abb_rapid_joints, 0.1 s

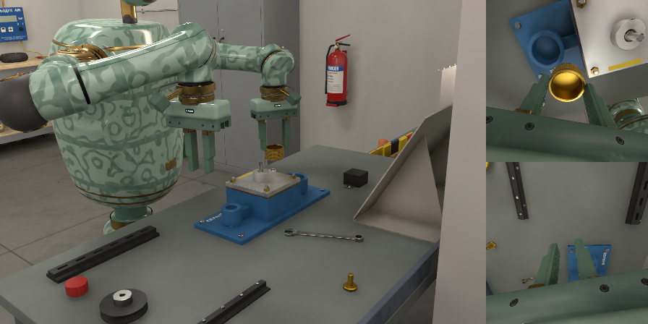R joints 92 71 -72 113 -133 129 95, 421 -358 213, 0 0 -100, -99 15 0, 23. L joints 90 18 -83 99 124 -118 70, 444 32 143, -1 0 -100, -77 -63 1, 50. Torso joints 330. Base. Camera 799 -1126 491, -34 89 -31, 94 35 -4
T_ROB_R: MoveAbsJ [91.8,70.7,-71.8,113.2,-132.8,129.1,94.8], vmax, fine, tool0;
T_ROB_R: g_MoveTo 23.3;
T_ROB_L: MoveAbsJ [89.9,18.1,-82.6,99.4,124.3,-118.4,69.9], vmax, fine, tool0;
T_ROB_L: g_MoveTo 50.0;
Set_torso [329.7];
Set_base [0.0,0.0,0.0];

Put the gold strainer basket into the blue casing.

T_ROB_R: MoveAbsJ [91.9,70.7,-71.8,113.2,-132.8,129.1,94.8], vmax, fine, tool0;
T_ROB_L: MoveAbsJ [86.5,17.5,-81.0,91.7,119.5,-118.0,62.0], vmax, fine, tool0;
T_ROB_L: g_MoveTo 42.2;
